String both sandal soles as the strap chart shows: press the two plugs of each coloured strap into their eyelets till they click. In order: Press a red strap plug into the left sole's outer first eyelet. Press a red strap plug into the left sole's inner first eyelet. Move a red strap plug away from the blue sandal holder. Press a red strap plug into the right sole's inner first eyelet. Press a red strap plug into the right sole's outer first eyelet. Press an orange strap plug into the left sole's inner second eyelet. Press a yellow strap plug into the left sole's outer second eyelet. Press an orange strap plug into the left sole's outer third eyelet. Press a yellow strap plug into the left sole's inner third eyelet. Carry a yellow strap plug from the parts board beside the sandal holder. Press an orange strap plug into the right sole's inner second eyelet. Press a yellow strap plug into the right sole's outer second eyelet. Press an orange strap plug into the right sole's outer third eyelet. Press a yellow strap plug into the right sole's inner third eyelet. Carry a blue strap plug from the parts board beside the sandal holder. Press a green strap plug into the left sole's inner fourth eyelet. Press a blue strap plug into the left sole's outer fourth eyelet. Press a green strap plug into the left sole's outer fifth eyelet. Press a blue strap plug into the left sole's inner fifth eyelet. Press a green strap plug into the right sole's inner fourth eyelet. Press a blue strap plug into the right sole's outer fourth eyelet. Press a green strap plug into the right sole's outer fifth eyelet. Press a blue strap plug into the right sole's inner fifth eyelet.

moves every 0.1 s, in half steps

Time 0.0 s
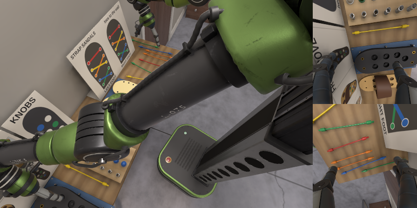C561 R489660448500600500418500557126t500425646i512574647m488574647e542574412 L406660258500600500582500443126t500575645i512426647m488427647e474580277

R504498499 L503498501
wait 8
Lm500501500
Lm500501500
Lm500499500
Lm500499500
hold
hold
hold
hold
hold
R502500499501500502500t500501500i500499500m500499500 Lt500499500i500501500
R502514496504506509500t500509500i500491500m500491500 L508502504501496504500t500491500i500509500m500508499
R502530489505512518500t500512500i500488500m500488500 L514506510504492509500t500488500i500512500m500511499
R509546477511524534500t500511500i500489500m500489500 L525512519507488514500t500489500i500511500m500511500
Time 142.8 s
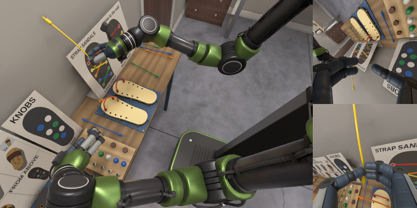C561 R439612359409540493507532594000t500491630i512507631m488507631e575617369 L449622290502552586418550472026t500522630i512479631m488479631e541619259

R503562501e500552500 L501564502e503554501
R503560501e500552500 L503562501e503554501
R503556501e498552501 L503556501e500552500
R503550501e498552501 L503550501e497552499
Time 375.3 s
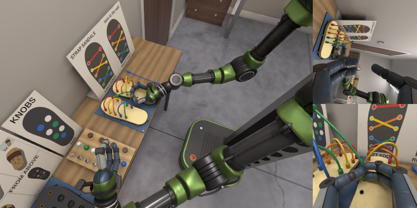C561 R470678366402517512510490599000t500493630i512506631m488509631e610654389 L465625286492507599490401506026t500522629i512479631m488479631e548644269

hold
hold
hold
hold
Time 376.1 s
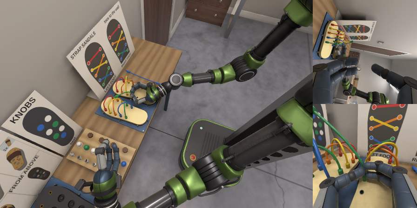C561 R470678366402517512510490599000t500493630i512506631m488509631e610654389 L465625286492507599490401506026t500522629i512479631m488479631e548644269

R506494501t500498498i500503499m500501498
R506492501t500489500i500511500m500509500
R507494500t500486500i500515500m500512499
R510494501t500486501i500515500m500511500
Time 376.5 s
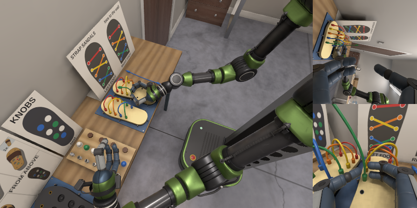C561 R470677365402518511510490599017t500482629i512516631m488517631e611654389 L464625286492507599489401506037t500528629i512474631m488474631e548644269

R516494499t500493500i500508500
R528494498i500503500
R538492496
R552484494
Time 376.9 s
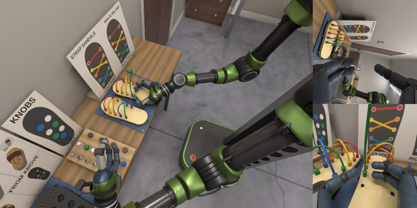C561 R474676365402518511510490599027t500478629i512522630m488521630e615655390 L464625286492507599489401506037t500528629i512474631m488474631e548644269

R559476499504498502500
R559466516526490507500
R548460535551480511500 L506500506498500501500
R533460553571472515500 L513508527488504503500
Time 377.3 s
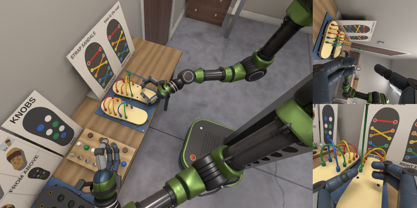C561 R483671368401512507504473596027t500478629i512522630m488521630e624656391 L465625286492507599490401506037t500528629i512474631m488474631e548644269

R521462560579468517500 L521518556476508504500
R516464564580468518500 L530528595460516505500
R515462565581466516500 L538532624450522507500
R516460564581466516500 L542534645443526509500
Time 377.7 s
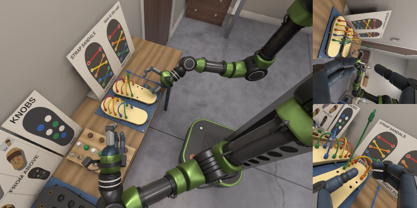C561 R486664378400503491491432573027t500478629i512522630m488521630e627656392 L470631303501530595495405530037t500528629i512474631m488474631e550646274

R518456565579466514500 L542532652443526512500
R523454566579466514500 L544534654443526512500
R526450567581464513500 L544534654444524514500
R528448566580464511500 L544538651444522514500
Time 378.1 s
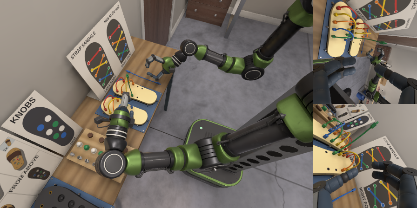C561 R490656388404504471487406531027t500478629i512522630m488521630e624656393 L477637328511560579508420559037t500528629i512474631m488474631e550647283

R526444567580466511500 L546544650445520515500
R526440567580466511500 L546552647447518514500
R526438567582466510500 L548560643447516514500
R523436566582468507500 L548568639447514511500
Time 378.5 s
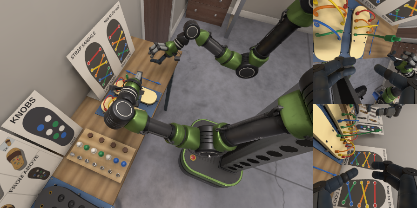C561 R494647399412516456492402482027t500478629i512522630m488521630e619655395 L484647353512583555521444580037t500528629i512474631m488474631e551648294

R520434566582468507500 L547576635447514511500
R519434564583468505500 L547584630446514510500
R519434564583466505500 L547590627447514511500
R524436564583466502500 L549592623447514511500
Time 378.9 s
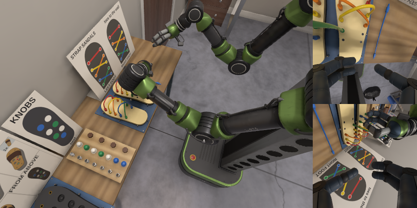C561 R498637411420536452503422438027t500478629i512522630m488521630e609653400 L492662374511596525530473591037t500528629i512474631m488474631e552647306

R525436563580468501500 L551594618448516513500
R527442554573472501500 L549588602456516513500
R527448547563476501500 L541578583465514512500
R523458535549480501500 L531564554477510508500
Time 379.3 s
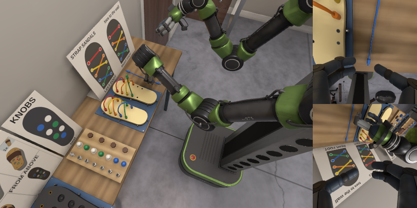C561 R502628420427555458516454413027t500478629i512522630m488521630e602651404 L499678391505600499540499592037t500528629i512474631m488474631e553644319

R518468524534486501500 L520550530486506505500
R509480510520492501500 L509532510495502503500
hold
R503496498
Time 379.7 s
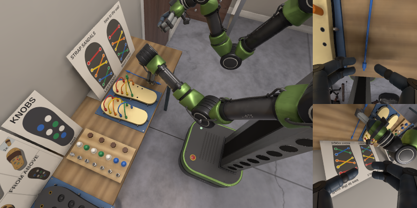C561 R504625423429559462520465409027t500478629i512522630m488521630e599650405 L501683393503600494541504591037t500528629i512474631m488474631e554643322

hold
L502498499
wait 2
R501500497 L501498497
R499500496
hold
